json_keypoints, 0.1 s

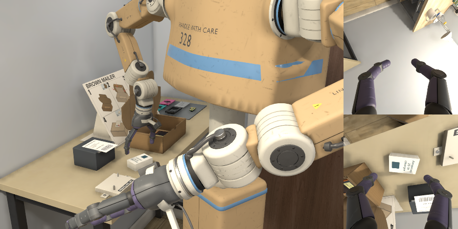R 49 -425 81, 3 -19 -98, 97 22 -2, 107, tips 0 -62 146, 0 62 146. L 507 263 331, 71 -52 -47, 70 53 48, 47, tips 0 33 146, 0 -32 147. Base. Camera 665 730 666, -52 -79 -33, -83 55 0
{"right": {"points": [45.6, -402.1, 198.5, -13.3, -439.5, 82.0, 110.8, -411.2, 79.7], "thumb": [0.0, -62.2, 145.9], "index": [0.0, 61.7, 146.3]}, "left": {"points": [421.5, 325.3, 386.6, 530.9, 280.8, 346.7, 483.7, 244.9, 314.5], "thumb": [0.0, 32.5, 146.3], "index": [0.0, -31.6, 146.5]}, "base": [0.0, 0.0, 0.000]}

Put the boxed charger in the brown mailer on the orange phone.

{"right": {"points": [50.5, -396.0, 194.5, -8.9, -430.5, 77.3, 116.5, -410.1, 76.7], "thumb": [0.0, -62.3, 145.9], "index": [0.0, 61.9, 146.3]}, "left": {"points": [422.0, 325.5, 386.5, 531.4, 281.0, 346.6, 484.2, 245.1, 314.3], "thumb": [0.0, 33.0, 146.0], "index": [0.0, -32.0, 146.8]}}
